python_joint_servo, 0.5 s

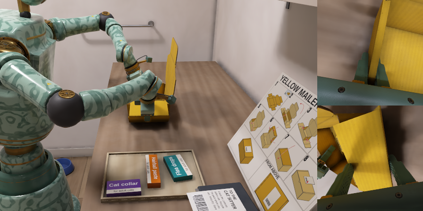R joints 83 49 -77 97 128 -68 59, 535 -123 71, 3 69 -73, -4 -73 -69, 67. L joints 110 36 -115 113 80 -75 106, 550 147 34, 46 -2 -89, -5 -100 -1, 9. Torso joints 242. Base. Camera 472 -1164 542, 9 91 -40, 100 -10 1
right.servo_j([1.447, 0.847, -1.352, 1.689, 2.233, -1.193, 1.033])
right.gripper.move(0.067)
left.servo_j([1.920, 0.628, -2.008, 1.973, 1.393, -1.317, 1.853])
left.gripper.move(0.009)
torso.move(0.242)
base.move(0.000, 0.000, 0.000)

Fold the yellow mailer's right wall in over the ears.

right.servo_j([1.587, 0.748, -1.460, 1.819, 1.905, -1.153, 1.419])
right.gripper.move(0.064)
left.servo_j([1.911, 0.620, -2.012, 1.961, 1.391, -1.314, 1.847])
left.gripper.move(0.004)
torso.move(0.241)
